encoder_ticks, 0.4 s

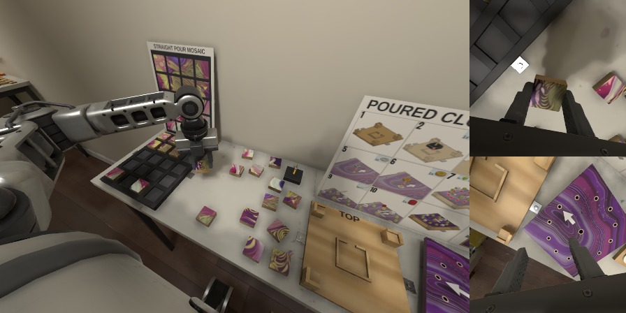R joints 78 87 -71 133 -85 96 3, 297 -324 131, 0 0 -100, 69 -72 0, 58. L joints 65 64 -67 117 81 -94 83, 384 275 65, 0 -1 -100, 54 -84 0, 41. Torso joints 377. Base. Head 25 44. Camera 114 35 434, 65 30 -69, 42 -91 0
2939,3040,1241,3565,1078,3135,2077,58,2783,2782,1282,3378,2965,976,2990,41,377,0,0,2048,2332,2548

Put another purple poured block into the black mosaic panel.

2939,3039,1241,3566,1078,3136,2077,58,2739,2952,1312,3317,3005,1040,3229,1,376,0,0,2048,2331,2548
